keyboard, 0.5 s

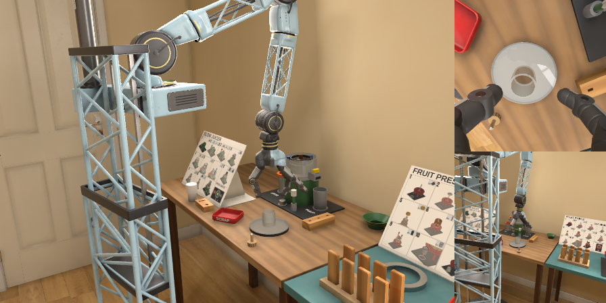R 142 565 1503, 0 100 2, 100 0 3, 73, tips 0 -49 176, 30 125 157, 0 47 178, -30 125 157. Camera 707, -1 25 97, 100 5 0

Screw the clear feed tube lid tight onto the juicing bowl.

> a8 f24 s12 q2
